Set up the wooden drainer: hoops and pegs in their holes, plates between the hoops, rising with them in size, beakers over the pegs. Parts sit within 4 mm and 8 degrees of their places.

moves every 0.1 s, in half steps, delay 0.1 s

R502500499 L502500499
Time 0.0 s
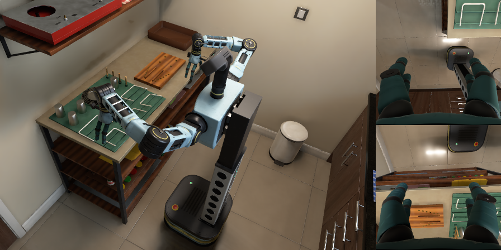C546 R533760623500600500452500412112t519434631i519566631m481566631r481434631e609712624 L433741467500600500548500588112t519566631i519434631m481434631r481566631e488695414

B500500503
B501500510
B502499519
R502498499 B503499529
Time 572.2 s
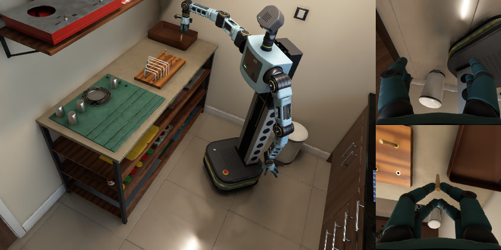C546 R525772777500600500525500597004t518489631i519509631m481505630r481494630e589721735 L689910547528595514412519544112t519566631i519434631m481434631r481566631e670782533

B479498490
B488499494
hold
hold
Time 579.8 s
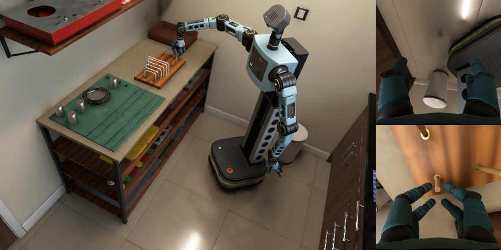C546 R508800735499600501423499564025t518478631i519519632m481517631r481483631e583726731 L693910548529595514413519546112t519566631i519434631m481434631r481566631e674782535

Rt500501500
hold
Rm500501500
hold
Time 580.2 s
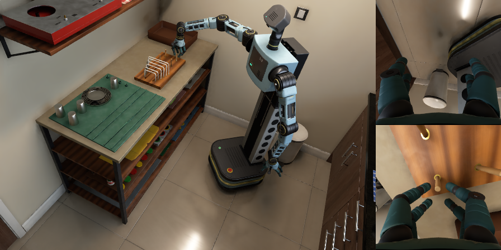C546 R508800735499600501423499564027t518479631i519521632m481520631r481479631e583726731 L693910548529595514413519546112t519566631i519434631m481434631r481566631e674782535

R502488498
R502470498
R502456498
R502454498
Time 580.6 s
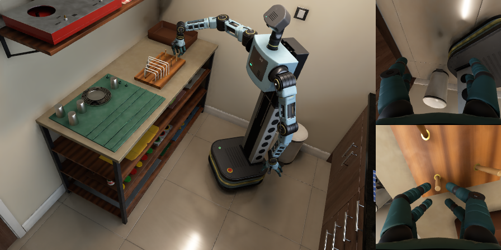C546 R508796735499600501423498564027t518479631i519522632m481521631r481479631e583725731 L693910548529595514413519546112t519566631i519434631m481434631r481566631e674782535

R502464498
R502478498
hold
hold
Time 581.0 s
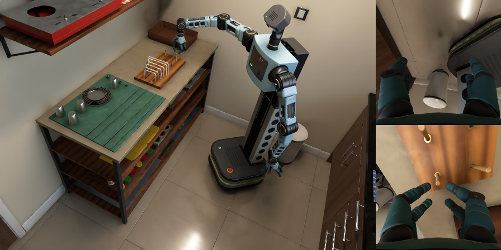C546 R508792735499600501423499564027t518479631i519522632m481521631r481479631e584724732 L693910548529595514413519546112t519566631i519434631m481434631r481566631e674782535

hold
hold
hold
R502476500t500490500i500510500m500510500r500489500
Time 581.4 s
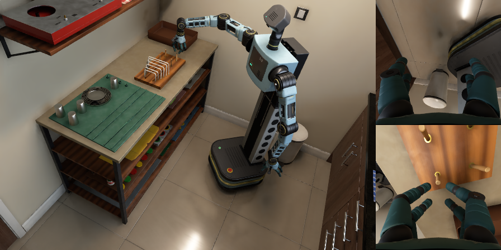C546 R508792735499600501423499564027t518479631i519522632m481521631r481479631e584724732 L693910548529595514413519546112t519566631i519434631m481434631r481566631e674782535

R502452500t500483500i500516500m500517500r500483500
R502424498
R502412498e505480503
R502420498e502480498
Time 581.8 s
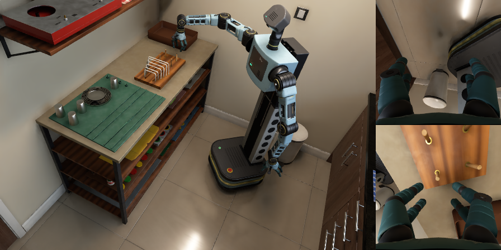C546 R508780735498600501423498564058t518462631i519536632m481537631r481464631e585722732 L693910548529595514413519546112t519566631i519434631m481434631r481566631e673782535

R500440498r500498500e500486498
R502466498e498492498
Re498496498
hold
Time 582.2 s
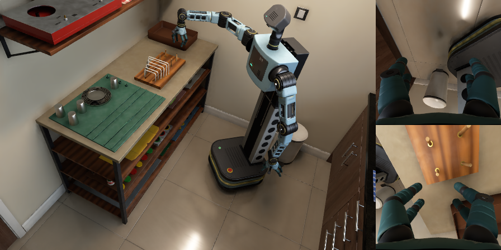C546 R508774735499600501423499564059t518462631i519537632m481538631r481462631e585720732 L693910548529595514413519546112t519566631i519434631m481434631r481566631e673782535

hold
hold
hold
B502501500
B507502501
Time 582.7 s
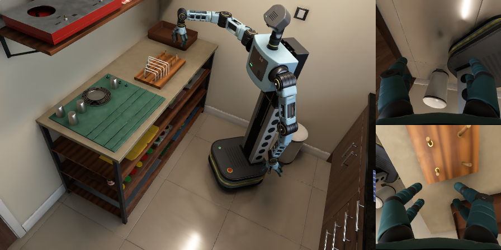C546 R508774735499600501423499564059t518462631i519537632m481538631r481462631e585720732 L693910548528595514413519546112t519566631i519434631m481434631r481566631e673782535

B513504503
R497498495 B520506505
R495500495500500500500 B528509506
B535511507
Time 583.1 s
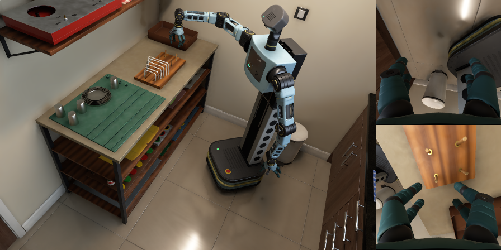C546 R499774729498600501422498563059t518462631i519537632m481538631r481462631e576720726 L687910544528595514413519545112t519566631i519434631m481434631r481566631e667782530

R497500495 B540512509
B545514510
B550516511
B555517512
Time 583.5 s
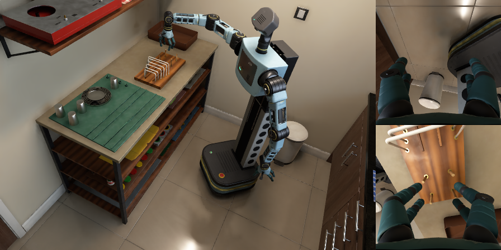C546 R479774713498600500420499560059t518462631i519537632m481538631r481462631e556720713 L672910533528595515412519542112t519566631i519434631m481434631r481566631e653782519

B558518513
B561520514
B563521514
B564521514
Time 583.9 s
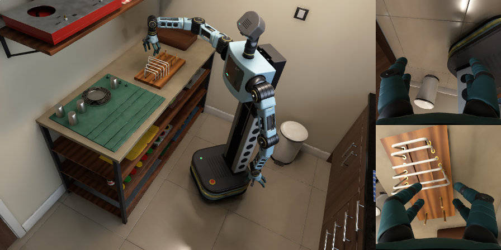C546 R449774686499600500418499557059t518462631i519537632m481538631r481462631e529720693 L650910516527595516410519538112t519566631i519434631m481434631r481566631e634782503

B565520514
B565520514
B564520514
B562520514
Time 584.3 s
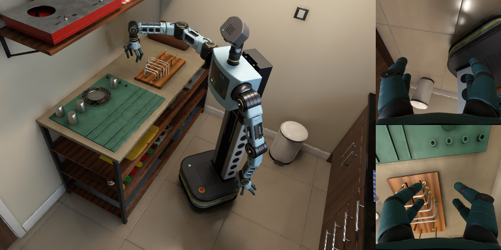C546 R424775664499600500416499553059t518462631i519537632m481538631r481462631e502720671 L632910502527595517408519535112t519566631i519434631m481434631r481566631e614782486

B559519513
B555518512
B552516511
B547515511
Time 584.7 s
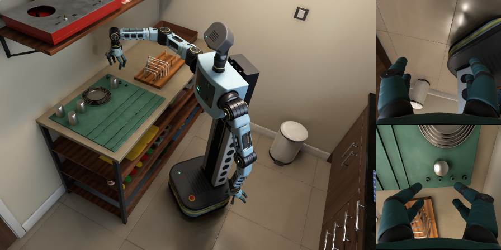C546 R399774638499600500413499550059t518462631i519537632m481538631r481462631e479720650 L613910485526595518407519531112t519566631i519434631m481434631r481566631e598782470

B542513510
B536511508
B530509506
B523508505
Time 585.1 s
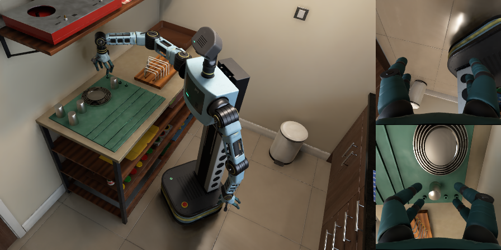C546 R387774624499600500412499548059t518462631i519537632m481538631r481462631e464720637 L604910476526595519406519529112t519566631i519434631m481434631r481566631e588782459

B516505504
B509503502
hold
hold
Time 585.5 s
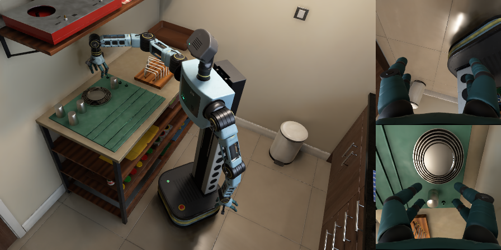C546 R383774620499600500412499547059t518462631i519537632m481538631r481462631e460720632 L601910473525595519406519528112t519566631i519434631m481434631r481566631e585782456

hold
hold
hold
hold
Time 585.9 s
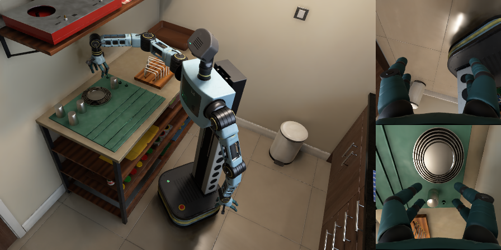C546 R383774620499600500412499547059t518462631i519537632m481538631r481462631e459720632 L601910473525595519406519528112t519566631i519434631m481434631r481566631e585782456

hold
hold
R489512480500510500500
R477530459500520500500
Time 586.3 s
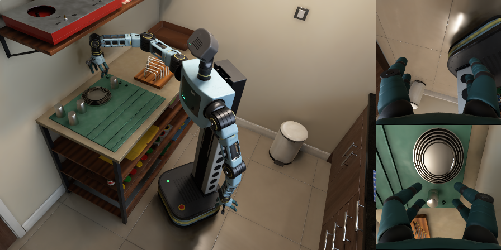C546 R382775619499600500413499550059t518462631i519537632m481538631r481462631e459720632 L601910473525595519406519528112t519566631i519434631m481434631r481566631e585782456

R466548439499528497500
R463558435499530497500
R472566450500524500500
R484568471
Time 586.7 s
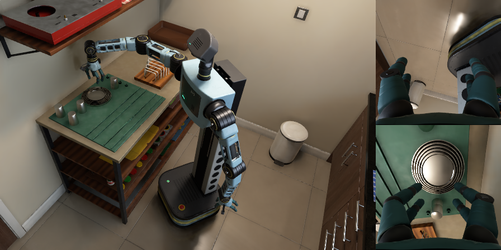C546 R377784610500600500421500561059t518462631i519537632m481538631r481462631e452722623 L601910473525595519406519528112t519566631i519434631m481434631r481566631e585782456

R495558487499506502500
R502544496
R503526499
hold
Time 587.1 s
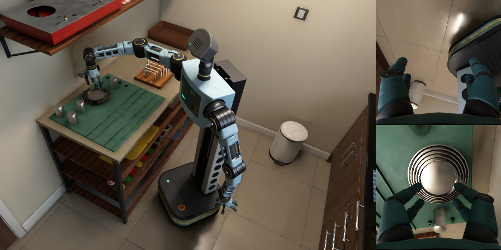C546 R376792609500600500423500564059t518462631i519537632m481538631r481462631e450725621 L601910473525595519406519528112t519566631i519434631m481434631r481566631e585782456

hold
hold
hold
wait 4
R500528500
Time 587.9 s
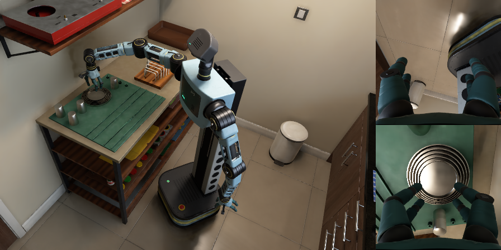C546 R376793609500600500423500564059t518462631i519537632m481538631r481462631e450725621 L601910473525595519406519528112t519566631i519434631m481434631r481566631e585782456

R500560500502502501500
R500580500
R500580500
R502562501500500500500
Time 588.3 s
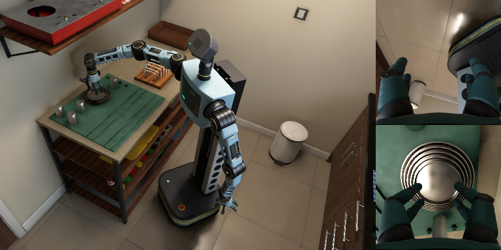C546 R375804609500600500423500564059t518462631i519537632m481538631r481462631e449729618 L601910473525595519406519528112t519566631i519434631m481434631r481566631e585782456

R502542501
R503522499
hold
R503502499
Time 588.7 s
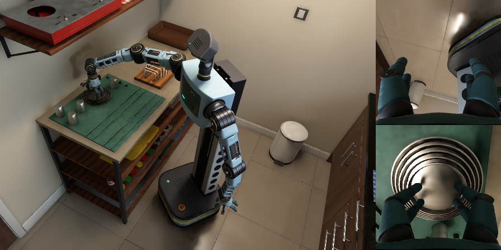C546 R375810609500600500423500564059t518462631i519537632m481538631r481462631e448732616 L601910473525595519406519528112t519566631i519434631m481434631r481566631e585782456

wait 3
R503500499
hold
R503502499
R502502501
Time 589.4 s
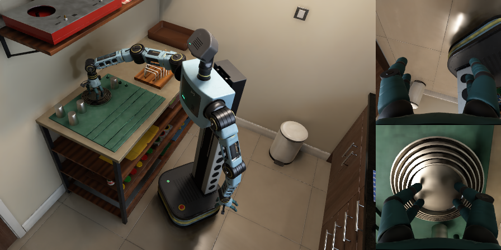C546 R375810609500600500423500564059t518462631i519537632m481538631r481462631e448732616 L601910473525595519406519528112t519566631i519434631m481434631r481566631e585782456

R502502501
R502502501
Ri500501500
R502498501i500501499
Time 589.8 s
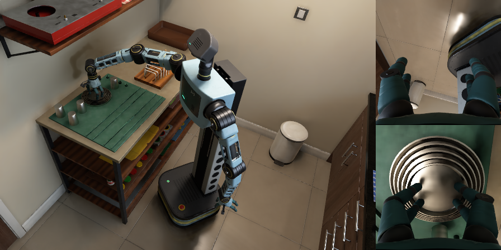C546 R375811609500600500423500564059t518462631i519537631m481538631r481462631e448732616 L601910473525595519406519528112t519566631i519434631m481434631r481566631e585782456

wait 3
R503498499
hold
Rt500494500i500506500m500505500r500495500
Rt500482499i500509500m500510500r500490500
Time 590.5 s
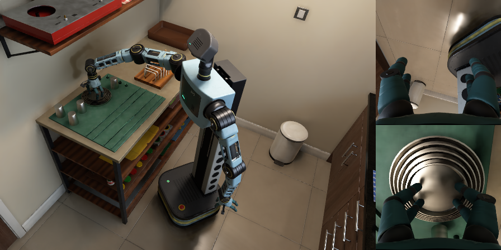C546 R375811609500600500423500564060t518462631i519538631m481538631r481462631e448732616 L601910473525595519406519528112t519566631i519434631m481434631r481566631e585782456

Rt500478497
Rt500490499i500507500m500507500r500493500
Ri500508500m500509499
Rt500494499i500511499m500513498
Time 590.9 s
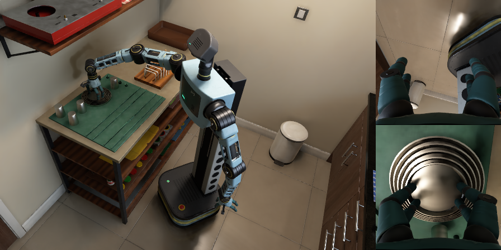C546 R375811609500600500423500564074t518452631i519542631m481543631r481453631e448732616 L601910473525595519406519528112t519566631i519434631m481434631r481566631e585782456

Ri500513498m500513498r500498500
Rt501493499i500513498m500513498r500496499
Rt501491499i500513498m500513498r500493499
Rt501489499i500513498m500513498r500490499
hold
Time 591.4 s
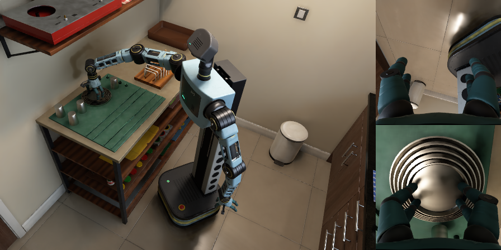C546 R375811609500600500423500564074t518454632i519544631m481544631r481455632e448732616 L601910473525595519406519528112t519566631i519434631m481434631r481566631e585782456

hold
Rt500497499i500506500m500507500r500495499
Rt500496498i500507500m500508500r500493499
Rt500494498i500508500m500509500r500490498
Rt500492498i500509500m500511499r500488498
R502494501t501490499i500511499m500513498r500487498
R503490499t501489499i500513498r500487498
R503482499
R504476500t500498501i500506500m500506500r500497500
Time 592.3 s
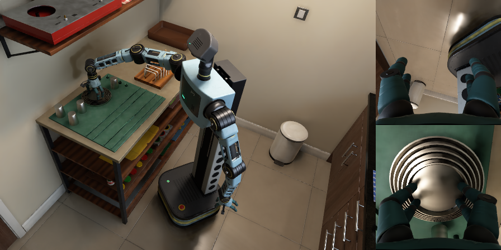C546 R375810609500600500423500564074t518453631i519543631m481544631r481454631e448732616 L601910473525595519406519528112t519566631i519434631m481434631r481566631e585782456

R504468500t500498500i500510499m500511499r500495499
R502464501t500496500i500513498m500513498r500492499
R503462499t500494499i500513498m500513498r500489498
R503464499t500491498i500513498m500513498r500487498
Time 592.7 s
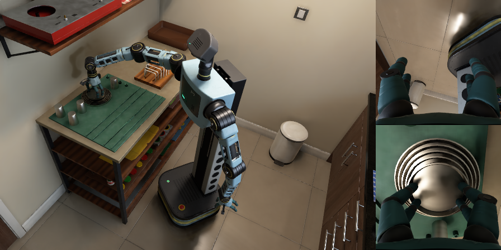C546 R375805609500600500423500564074t518455632i519545631m481545631r481456632e449730618 L601910473525595519406519528112t519566631i519434631m481434631r481566631e585782456

R503470499t500488497i500513498m500513498
R503478499
hold
hold
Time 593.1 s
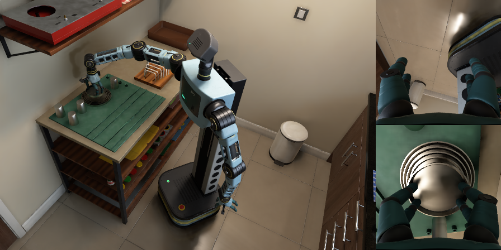C546 R375801609500600500423500564074t518454631i519544631m481545632r481455631e449728619 L601910473525595519406519528112t519566631i519434631m481434631r481566631e585782456

hold
R517496490500512500500
R538496480500522500500
R556496468500534500500
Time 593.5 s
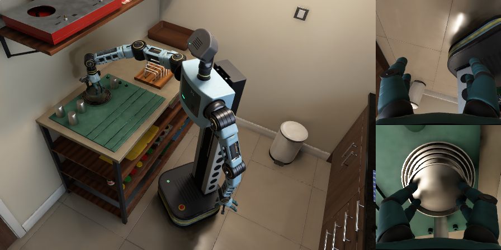C546 R378801607500600500428500570074t518454631i519544631m481545632r481455631e451728621 L601910473525595519406519528112t519566631i519434631m481434631r481566631e585782456

R567498462500542500500
R571498459500546500500
R573498458500548500500
R574498456498548499500
